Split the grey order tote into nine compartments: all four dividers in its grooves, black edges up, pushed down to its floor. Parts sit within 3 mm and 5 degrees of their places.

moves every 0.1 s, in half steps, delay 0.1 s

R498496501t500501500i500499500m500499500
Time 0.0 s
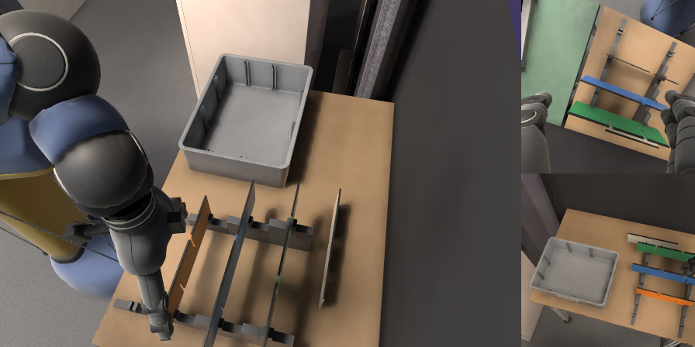C556 R466634303500600500492500600152t500408677i515590678m485590678e357531281

R502500507500498500500t500509500i500491500m500491500
R511508511500494500500t500512500i500488500m500488500
R522518520500484500500t500511499i500489499m500489499
R530528527502476501500t500508499i500490499m500490499
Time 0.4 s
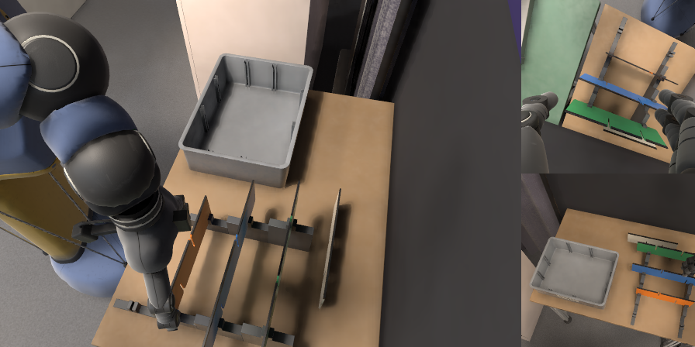C556 R468635304500600500488500599138t500419677i515579679m485579679e359531282

R541536532502466499500t500507500i500489500m500489500
R550542532502454499500t500506500i500488500m500488500
R556540531504448501500t500506500i500488500m500488500e571518504
R556536529504446501500t500507500i500488500m500488500e575530497
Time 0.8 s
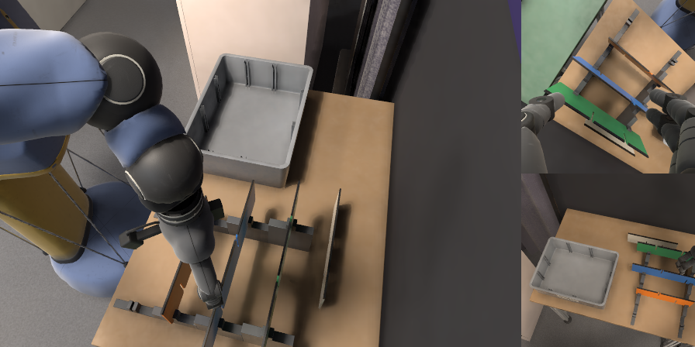C556 R478644310499600502460498591116t500427677i515566678m485566678e370531284

R555532525502448499500t500508500i500488500m500488500e571526504
R555530525502448499500t500508500i500488500m500488500e571528506
R555526525504446501500t500509500i500488500m500488500e576528512
R560528522504446501500t500509500i500488500m500488500e577522522
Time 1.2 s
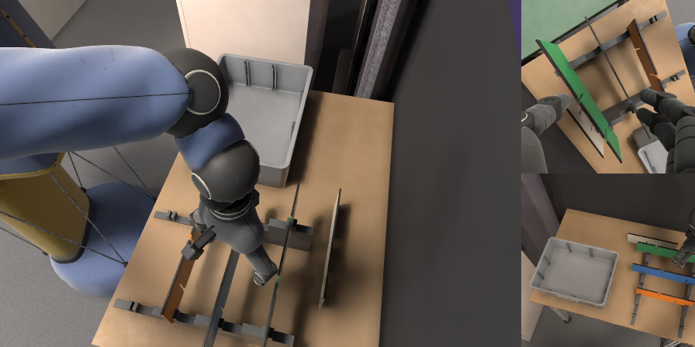C556 R491652316496600503427495568092t500437677i515551678m485551678e387535287

R564530523502448501500t500510500i500488500m500488500e581528524
R566534524500450500500t500510500i500488500m500488500e583534522
R559536520500458500500t500510500i500488500m500488500e574540516
R545534516500470500500t500512500i500490500m500490500e561538512
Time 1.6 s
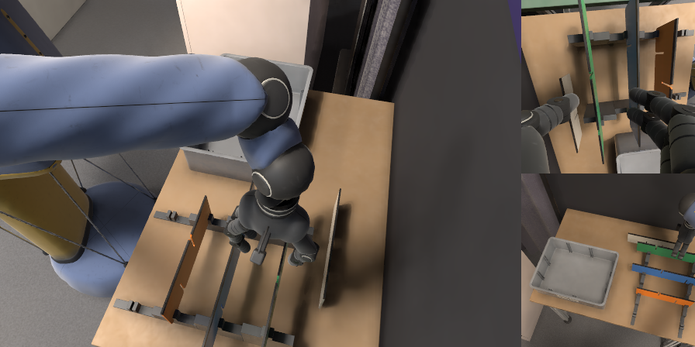C556 R506660320493600502406493535066t500449677i515537678m485537678e404540293

R525530509501482498500t500512500i500495500m500495500
R509522505501492498500t500512500i500497500m500497500
R498512501t500512500
Rt500503499i500496499m500496499
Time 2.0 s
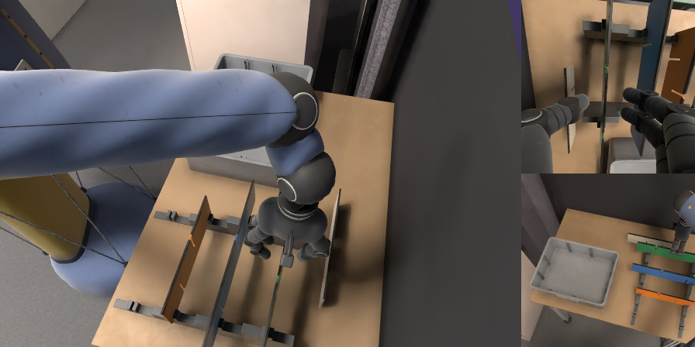C556 R511666322492600502403492523044t500463677i515530678m485530678e413545295

Rt500509497i500491498m500491498
Rt500503500i500498500m500498500
Rt500510498i500496499m500496499
Rt500499501i500505501m500505501
